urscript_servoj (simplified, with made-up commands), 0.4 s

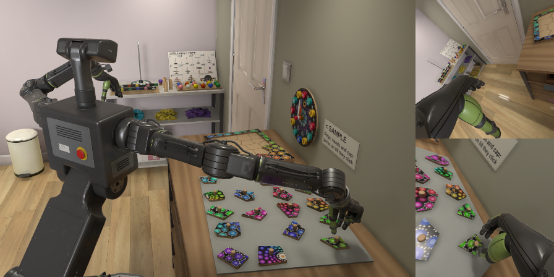R joints 69 105 -90 37 141 -60 -60, 170 -833 70, 0 0 -100, 94 -35 0, 26, tips 15 26 125, 24 67 126, 6 67 125, -10 40 66, -21 39 59. L joints 88 67 -53 126 78 -98 53, 411 269 235, 0 0 -100, -100 0 0, 96, tips 15 12 123, 21 -106 124, 4 -106 125, -13 -107 122, -28 -104 102. Torso joints 371. Base. Camera -800 -935 748, 80 45 -40, 49 -87 0
right: servoj([1.1982, 1.8313, -1.5743, 0.6495, 2.4684, -1.0405, -1.0399])
right: rq_move(187)
right: set_thumb([0.015, 0.026, 0.125])
right: set_index([0.024, 0.067, 0.126])
right: set_middle([0.006, 0.067, 0.125])
right: set_ring([-0.010, 0.040, 0.066])
right: set_little([-0.021, 0.039, 0.059])
left: servoj([1.5284, 1.1730, -0.9237, 2.1948, 1.3691, -1.7140, 0.9246])
left: rq_move(0)
left: set_thumb([0.015, 0.012, 0.123])
left: set_index([0.021, -0.106, 0.124])
left: set_middle([0.004, -0.106, 0.125])
left: set_ring([-0.013, -0.107, 0.122])
left: set_little([-0.028, -0.104, 0.102])
set_torso([0.371])
set_base([0.000, 0.000, 0.0000])

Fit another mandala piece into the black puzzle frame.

right: servoj([1.2244, 1.8211, -1.6250, 0.6414, 2.4925, -1.0257, -1.0562])
right: rq_move(186)
right: set_thumb([0.015, 0.027, 0.125])
right: set_ring([-0.010, 0.041, 0.066])
set_base([0.000, 0.000, 0.0002])
